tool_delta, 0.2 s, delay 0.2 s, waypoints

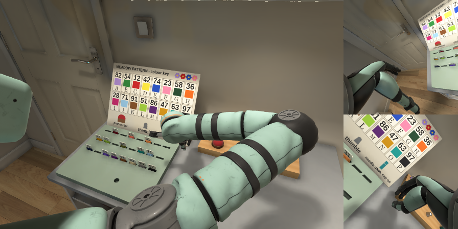R 21 553 560, 3 100 4, 41 -5 91, 13, tips 13 27 104, 20 52 105, 6 52 105. L -454 295 442, -1 100 0, 36 0 -93, 81, tips 13 10 103, 18 -89 104, 3 -90 105. Base. Camera 639, -3 59 81, 100 5 0

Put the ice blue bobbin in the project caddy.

R545476498503500499499t500500500i500500500m500500500 L500500500 B500500500
